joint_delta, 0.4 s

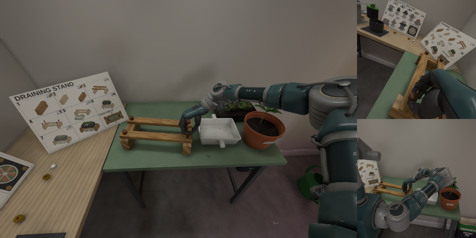R joints 103 36 -126 76 -21 56 110, 553 -73 132, -24 14 -96, 14 98 11, 13, tips 15 34 124, 21 64 125, 4 59 124, -13 57 122, -27 58 109. Torso joints 677. Base. Head -3 43. Camera 136 -8 604, 73 -4 -68, -5 -100 0

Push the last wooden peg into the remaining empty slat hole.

R503502500505499500502505t500497500i501503500m500503500r500504500l500504500 B500500500 E501500
